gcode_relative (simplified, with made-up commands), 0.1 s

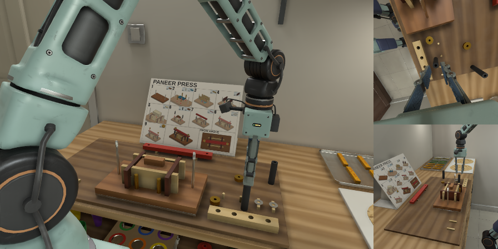R 419 -279 127, 0 0 -100, 100 1 0, 32. Base. Camera -159 -254 466, 91 23 -35, 26 -97 3

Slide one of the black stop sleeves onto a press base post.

G91 G1 X0.0 Y0.0 Z-7.7
